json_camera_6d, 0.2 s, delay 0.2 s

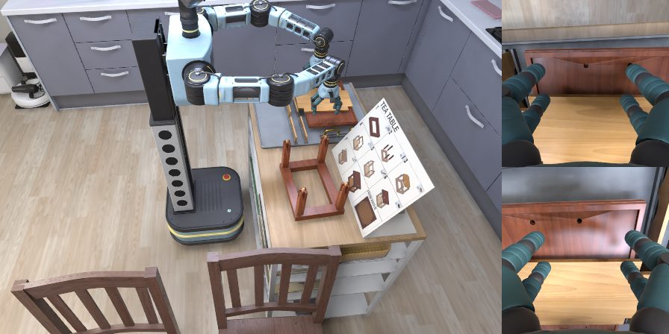R 322 -250 1541, 0 66 75, -100 4 -3, 79, tips 19 -48 131, 19 47 131, -19 48 131, -19 -48 131. L 310 -425 1692, 0 57 82, 100 -4 3, 80, tips 19 48 131, 19 -48 131, -19 -48 131, -19 48 131. Base. Camera 1076, 0 -66 -75
{"right": {"position": [0.322, -0.250, 1.541], "rotation": [0.052, 0.752, -0.657, -0.999, 0.041, -0.032], "gripper": 0.079, "thumb": [0.019, -0.048, 0.131], "index": [0.019, 0.047, 0.131], "middle": [-0.019, 0.048, 0.131], "ring": [-0.019, -0.048, 0.131]}, "left": {"position": [0.310, -0.425, 1.692], "rotation": [-0.051, -0.819, 0.571, 0.999, -0.042, 0.030], "gripper": 0.080, "thumb": [0.019, 0.048, 0.131], "index": [0.019, -0.048, 0.131], "middle": [-0.019, -0.048, 0.131], "ring": [-0.019, 0.048, 0.131]}, "base": [0.000, 0.000, 0.000]}

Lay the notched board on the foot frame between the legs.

{"right": {"position": [0.322, -0.236, 1.559], "rotation": [0.052, 0.756, -0.653, -0.999, 0.047, -0.025], "gripper": 0.080, "thumb": [0.019, -0.048, 0.131], "index": [0.019, 0.048, 0.131], "middle": [-0.019, 0.048, 0.131], "ring": [-0.019, -0.048, 0.131]}, "left": {"position": [0.310, -0.410, 1.709], "rotation": [-0.051, -0.820, 0.571, 0.999, -0.042, 0.030], "gripper": 0.080, "thumb": [0.019, 0.048, 0.131], "index": [0.019, -0.048, 0.131], "middle": [-0.019, -0.048, 0.131], "ring": [-0.019, 0.049, 0.131]}, "base": [0.000, 0.000, 0.000]}
